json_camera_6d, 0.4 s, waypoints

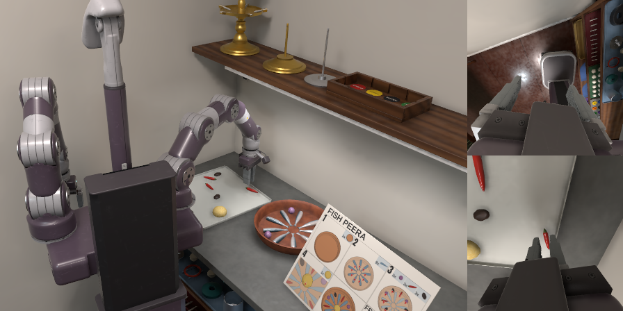R 64 101 2019, -3 88 48, 58 -37 72, 21. L -580 186 1660, -2 88 48, 98 -7 19, 94. Base. Camera 1118, 3 -88 -48
{"right": {"position": [0.064, 0.101, 2.019], "rotation": [-0.812, -0.305, 0.499, 0.583, -0.372, 0.722], "gripper": 0.021}, "left": {"position": [-0.580, 0.186, 1.660], "rotation": [-0.199, -0.474, 0.858, 0.980, -0.074, 0.186], "gripper": 0.094}, "base": [0.000, 0.000, 0.000]}

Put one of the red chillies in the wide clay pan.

{"right": {"position": [0.062, 0.135, 2.037], "rotation": [-0.817, -0.301, 0.492, 0.576, -0.374, 0.727], "gripper": 0.021}, "left": {"position": [-0.580, 0.186, 1.661], "rotation": [-0.199, -0.473, 0.858, 0.980, -0.074, 0.186], "gripper": 0.094}, "base": [0.000, 0.000, 0.000]}
